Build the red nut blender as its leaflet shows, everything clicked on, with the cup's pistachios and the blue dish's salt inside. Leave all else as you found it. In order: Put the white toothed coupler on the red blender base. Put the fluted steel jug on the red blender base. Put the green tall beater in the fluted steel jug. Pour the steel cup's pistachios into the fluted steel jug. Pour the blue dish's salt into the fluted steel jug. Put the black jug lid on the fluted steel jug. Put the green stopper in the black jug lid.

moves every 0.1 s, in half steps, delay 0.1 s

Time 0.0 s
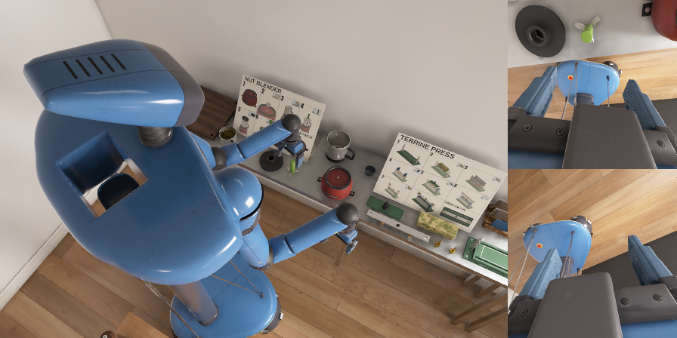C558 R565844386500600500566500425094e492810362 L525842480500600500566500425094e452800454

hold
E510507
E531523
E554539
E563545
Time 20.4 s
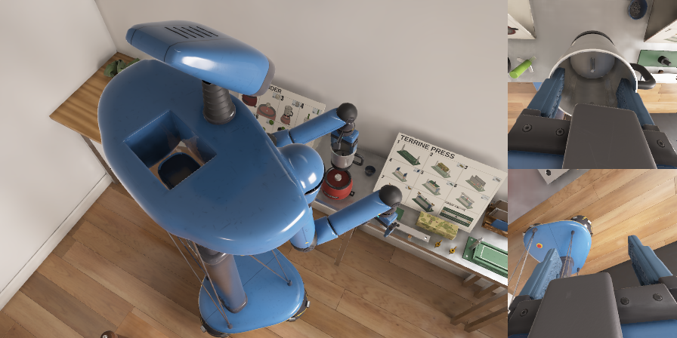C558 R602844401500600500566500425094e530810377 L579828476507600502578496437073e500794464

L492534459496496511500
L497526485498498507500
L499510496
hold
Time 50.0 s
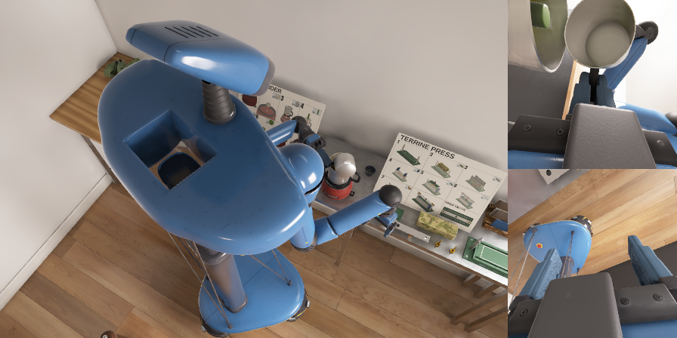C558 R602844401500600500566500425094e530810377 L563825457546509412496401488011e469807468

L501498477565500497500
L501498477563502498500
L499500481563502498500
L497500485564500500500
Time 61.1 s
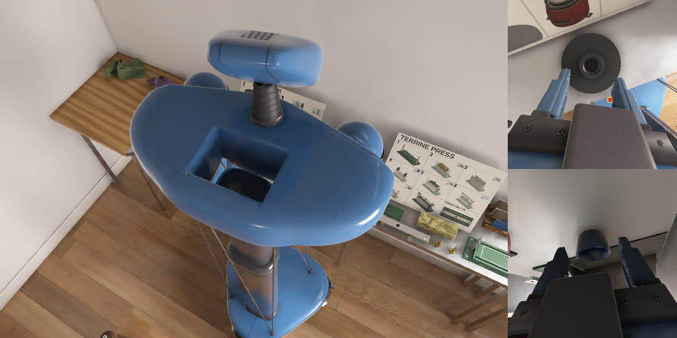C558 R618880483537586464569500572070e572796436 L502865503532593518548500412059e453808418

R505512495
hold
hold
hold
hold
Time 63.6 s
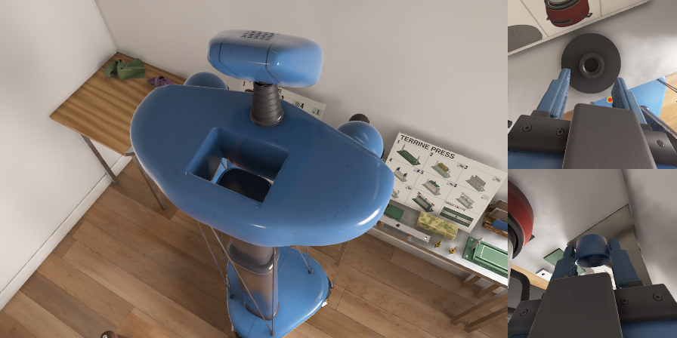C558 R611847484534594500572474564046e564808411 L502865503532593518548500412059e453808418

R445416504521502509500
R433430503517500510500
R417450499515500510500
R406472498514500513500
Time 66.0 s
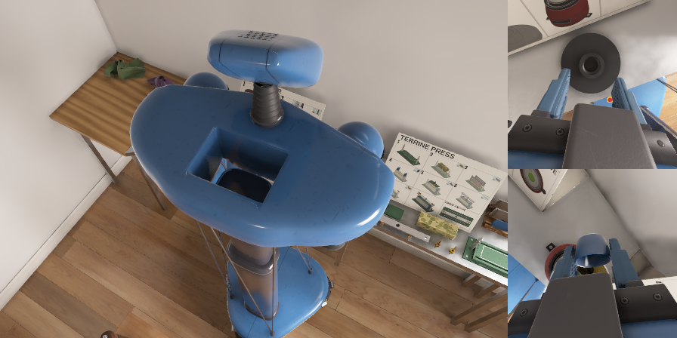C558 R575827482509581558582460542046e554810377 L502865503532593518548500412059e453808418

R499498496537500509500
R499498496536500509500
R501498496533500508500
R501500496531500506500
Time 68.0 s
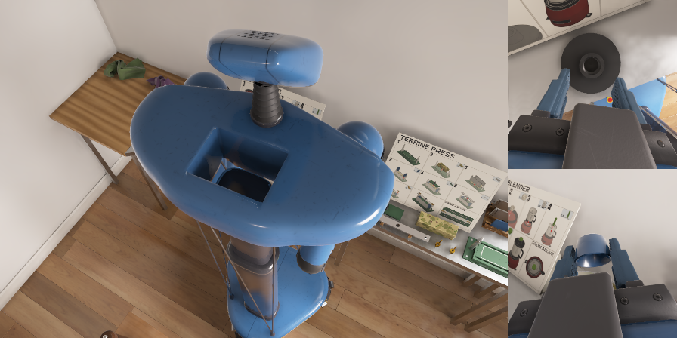C558 R576824477499497600592462500046e534801355 L502865503532593518548500412059e453808418

hold
hold
hold
hold
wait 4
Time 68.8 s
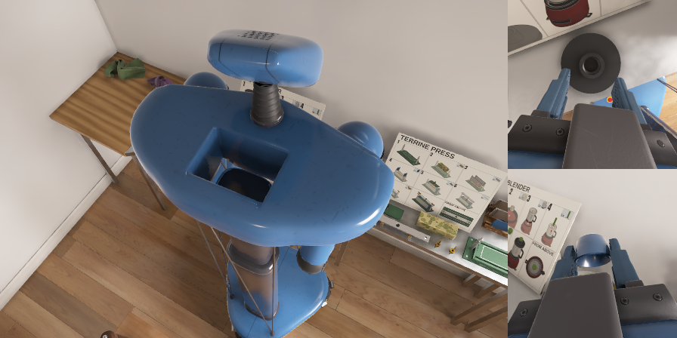C558 R576824477499497600592462500046e534801355 L502865503532593518548500412059e453808418

hold
R499504502486500495500
R498508507473500493500
R496508507467500492500
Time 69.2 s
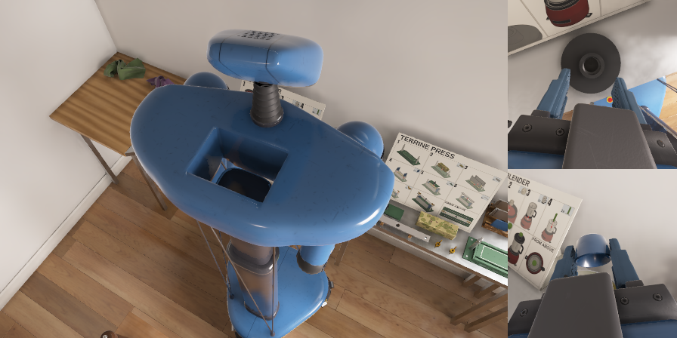C558 R576824478499504600591460503046e534801355 L502865503532593518548500412059e453808418

R496508507464500491500
R500506506464500491500
R500506506464500491500
R500506506462500489500
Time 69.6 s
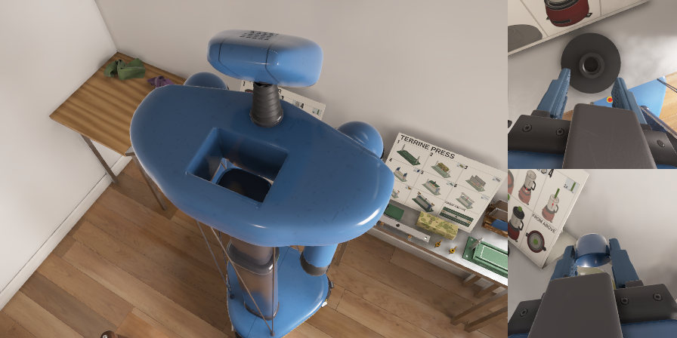C558 R575826480500530595589456515046e537801354 L502865503532593518548500412059e453808418

R500504506458500490500
R500504506454500490500
R500504508446502485500
R502502508438502483500
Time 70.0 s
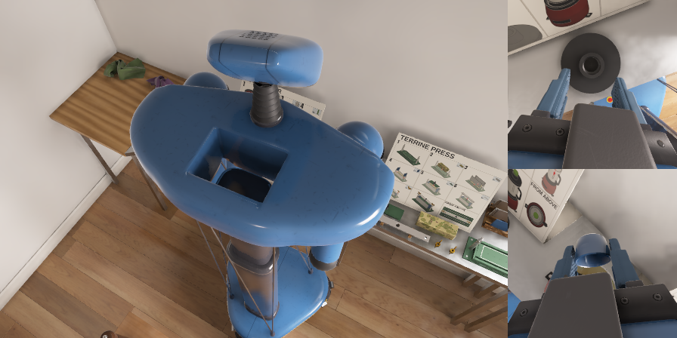C558 R575827481503560580585456530046e545805358 L502865503532593518548500412059e453808418

R504498507435502482500
R518492506440500483500
R555484506449498487500
R589488507458498488500
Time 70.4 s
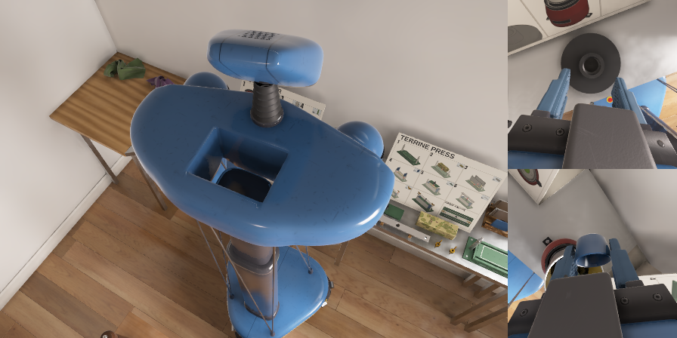C558 R578826482514588546580463547046e555810382 L502865503532593518548500412059e453808418

R605508507464498489500
R603534506464496489500
R587562502463496487500
R570582500463496487500
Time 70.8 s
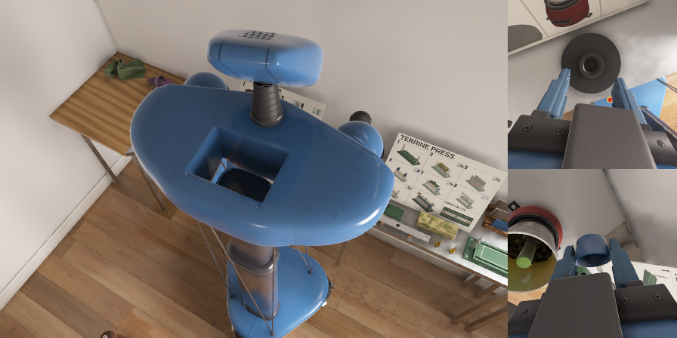C558 R600830484520596520576472558046e562809404 L502865503532593518548500412059e453808418

R556594500464496489500
R543600499464494489500
R536606497466494488500
R534604495466494490500
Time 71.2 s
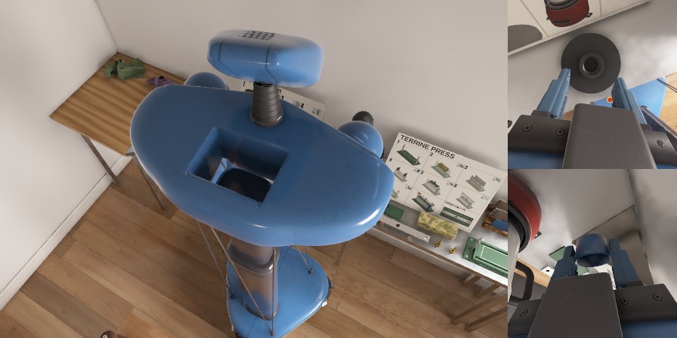C558 R612850484529595493573483566046e566807413 L502865503532593518548500412059e453808418

R530598496467496492500
R524592496469496492500
R517582495474496495500
R509568496480496495500
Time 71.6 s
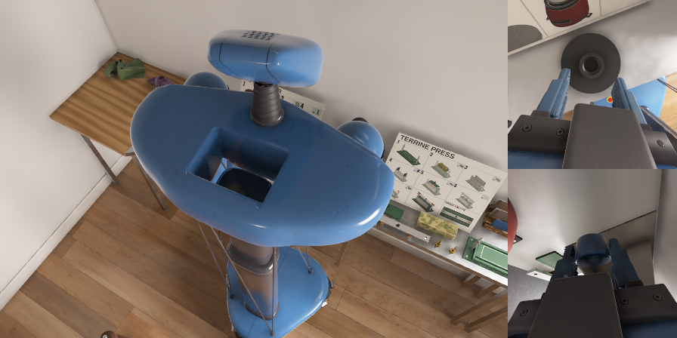C558 R618871483536589470571495571046e570802425 L502865503532593518548500412059e453808418

R503548497489496497500
R499530498
R499520498
R499516498
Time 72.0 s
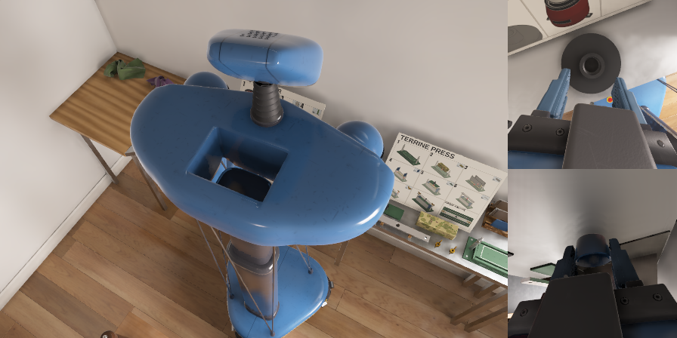C558 R619881482538586465569499572046e573797434 L502865503532593518548500412059e453808418

R499510498
hold
R500502500498500501500
hold
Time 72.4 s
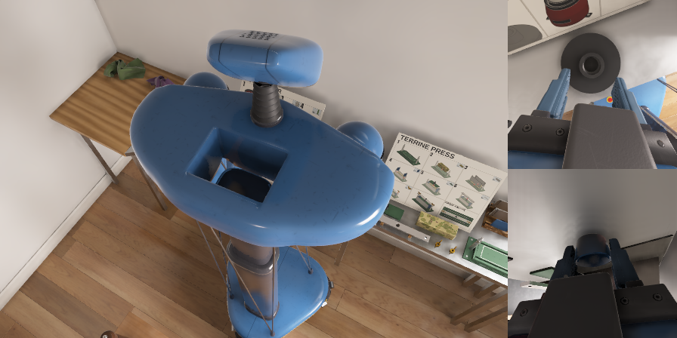C558 R619882482538586465569499572046e573796435 L502865503532593518548500412059e453808418

hold
R500502500500500500526 L500500500500500500511
hold
hold
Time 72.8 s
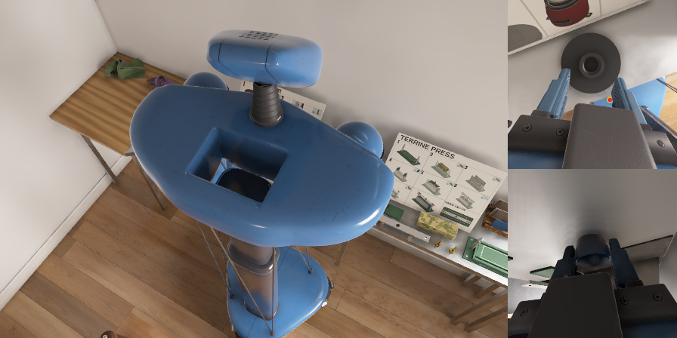C558 R619882482538585464569500572046e573795436 L502865503532593518548500412059e453808418

hold
hold
hold
R500496500
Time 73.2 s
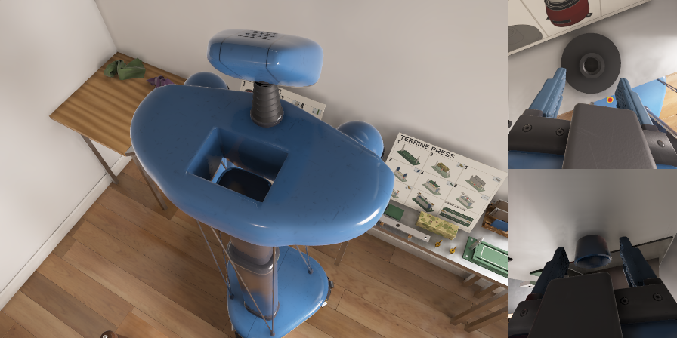C558 R619883482538585464569500572072e573795436 L502865503532593518548500412070e453808418

R493484506 L500500500
R487468512 L498502501
R485448514503502497500
R487430512507506494500 L500500500499498498500
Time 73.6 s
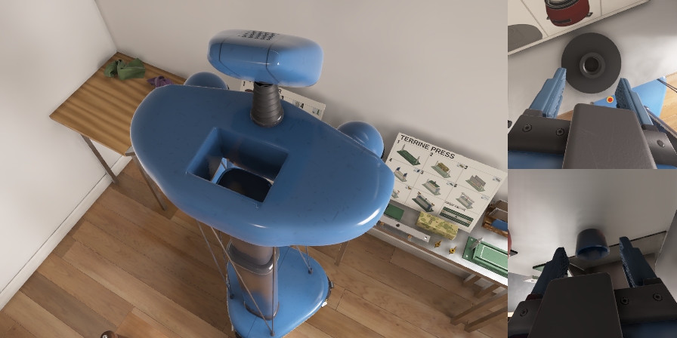C558 R617877484538585464569499572072e572796435 L502865503532593518548500412070e453808418

R489412507510510491500
R494400500511514489500
R499400480513514488500
R503408458513514488500
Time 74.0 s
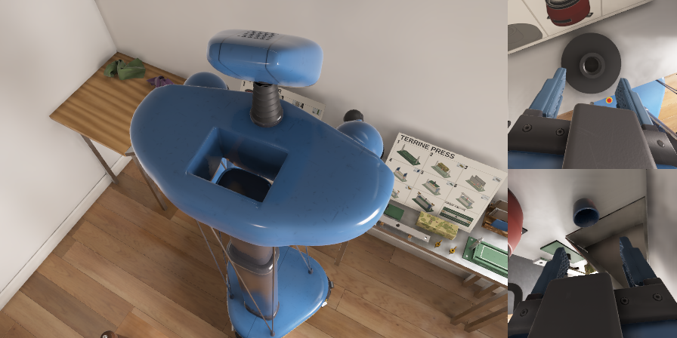C558 R615857485541586469574488566072e568801428 L502865503533593518549499413070e453808418

R507428434511516489500
R512448414510516491500
R518470398509518494500
R522488395507518494500
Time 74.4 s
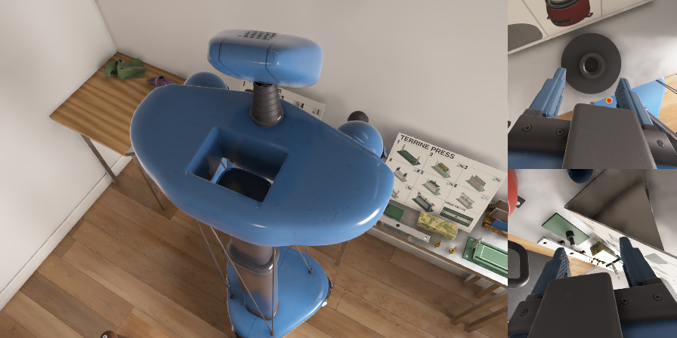C558 R617843469544586473580477555072e565807414 L502865503533593518549499413070e453808418

R528498395505518495500
R537500399503518497500
R555500411501518498500
R571500425502518499500
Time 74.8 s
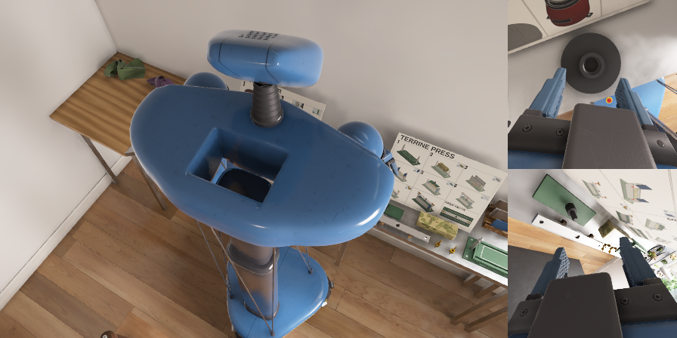C558 R624842447542586470586473543072e561810398 L502865503533593518549499413070e453808418

R587500446500520500500
R599500468498520501500
R601504483496520501500
R597508491496518501500
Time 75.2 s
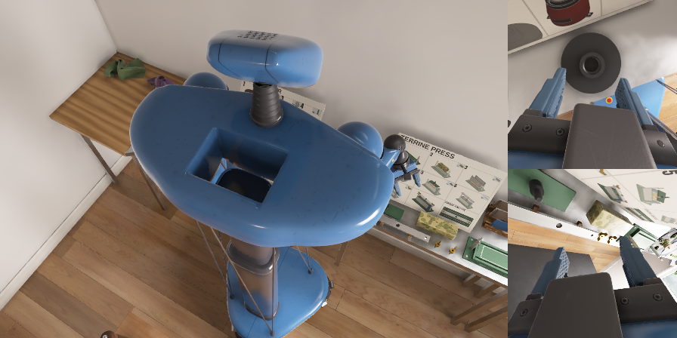C558 R643843436537586464592473529072e566810399 L502865503533593518549499413070e453808418

R573514495498514501500
R547518496500510500500
R522512498500506500500
R506502498
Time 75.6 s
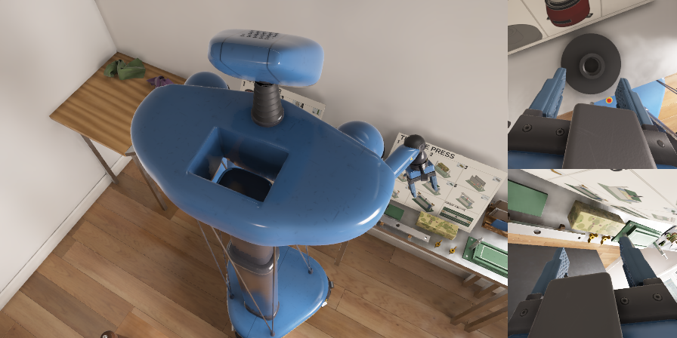C558 R657846435532586460595475520072e578806407 L502865503533593518549499413070e453808418

hold
hold
L505514503
L510528506
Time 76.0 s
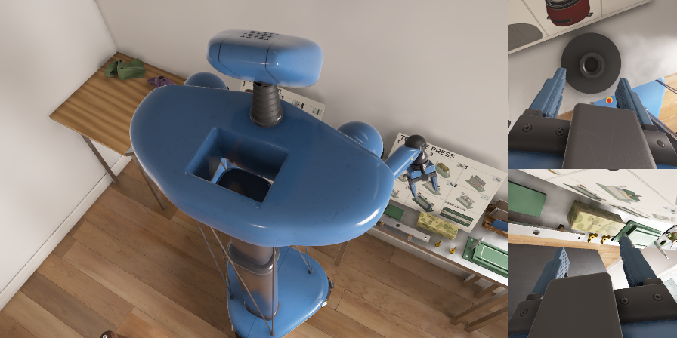C558 R657846435532586460595474520072e578806407 L502866503533593518549499413070e453808418

L513538509501502502500
L515542510
L512538507
L510532506
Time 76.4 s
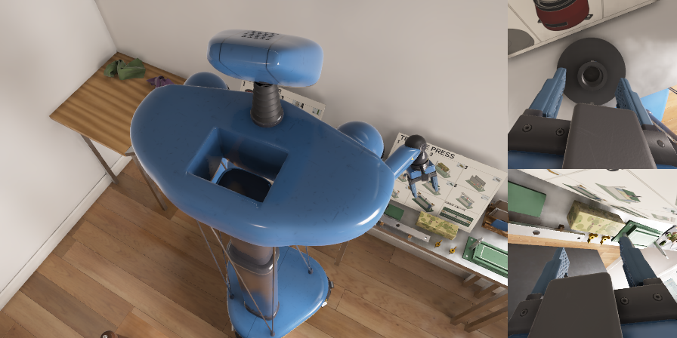C558 R658846435532586460595474520072e578806407 L505875505532593518548500412070e454809422

L510526506
L507522504
L504512501
hold
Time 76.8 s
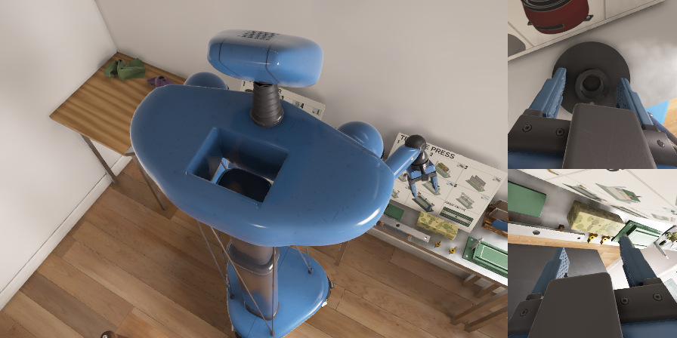C558 R657846435532586460595474520072e578806407 L507880506532593518548500412070e454809424

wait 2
R500500500500500500522 L498500501500500500460
L500500500500500500460
L500500500500500500460
L500500500500500500460
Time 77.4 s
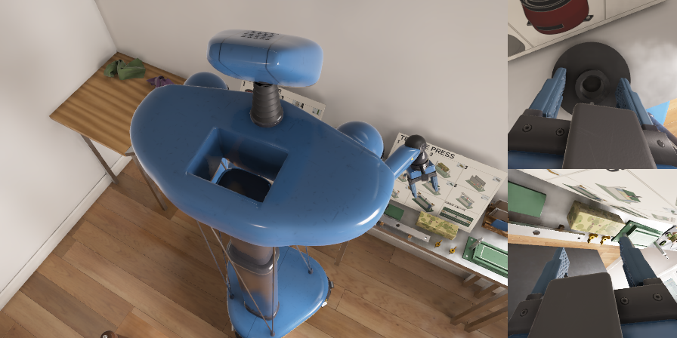C558 R658846435532586460595474520072e578806407 L507880506532593518548500412065e454810425

L500500500500500500460
L500500500502500499490
R500494500 L499488498502500499490
R500488500 L501472498500502500490
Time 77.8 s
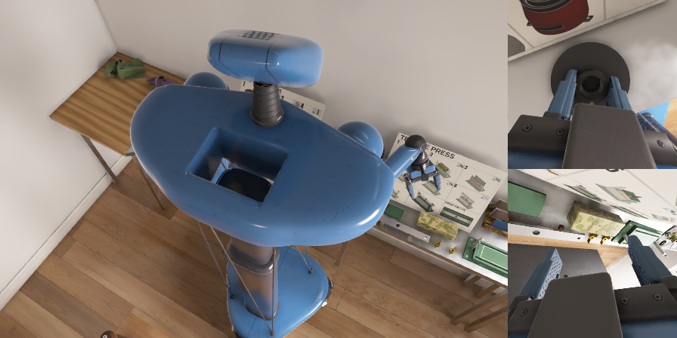C558 R658846435532586460595474520094e578806407 L507880506533593518548500412043e454809424

R500482500 L508448498501504498500
R500482500 L519424493502508493500
R500488500 L527412487504512493500
L535408483506512492500
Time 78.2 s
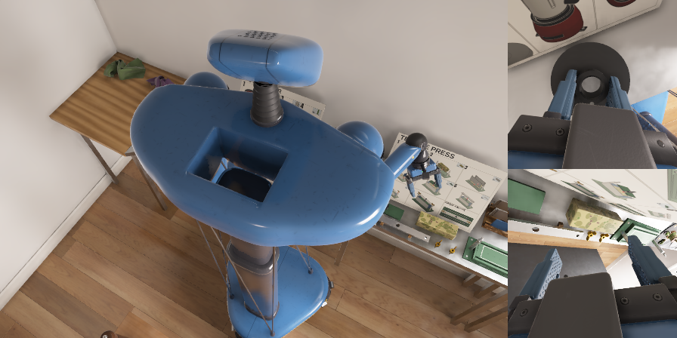C558 R658843435532586460595474520094e579806408 L509869505535592518545500411043e453809423

L540406479504512493500
L544408478504512493500
L544410480505514495500
L544410480503514495500
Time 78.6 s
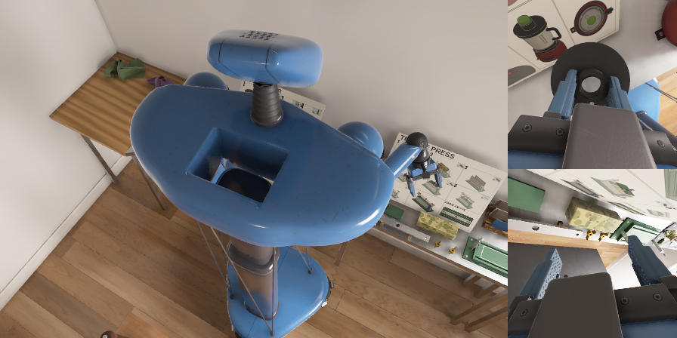C558 R658842435532586460595474520094e579806408 L517848501541589519537502407043e451809423

L550412476501512498500
L555418473501512498500
L562426469502514499500
L571436463500514500500
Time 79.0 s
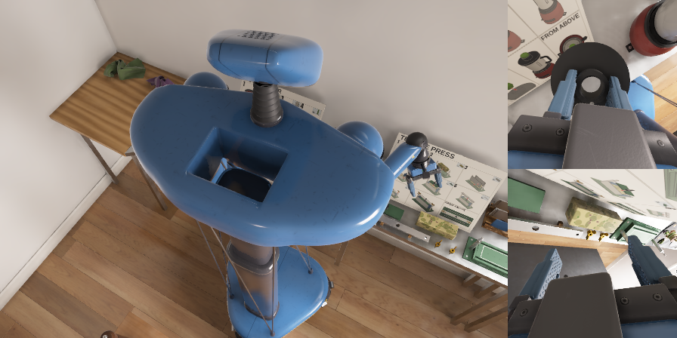C558 R658842435532586460595474520094e579806408 L528829495545588517528504404043e454810430

L578448459501512502500
L584462457499512502500
L587476454497514503500
L589488452497514505500
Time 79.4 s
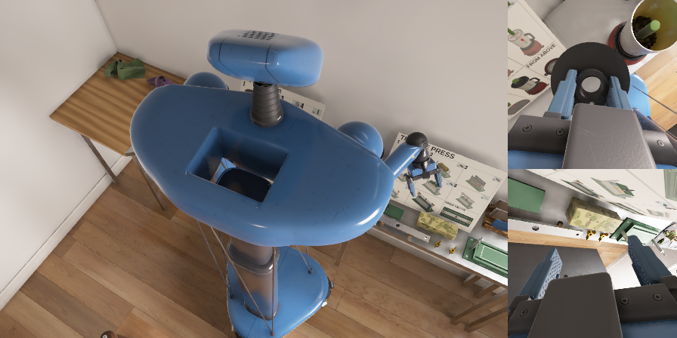C558 R658842435532586460595474520094e579806408 L545818486545588513519505402043e464811441

L590496451498514507500
L590502451496514507500
L585510453495514505500
L579520456495514505500
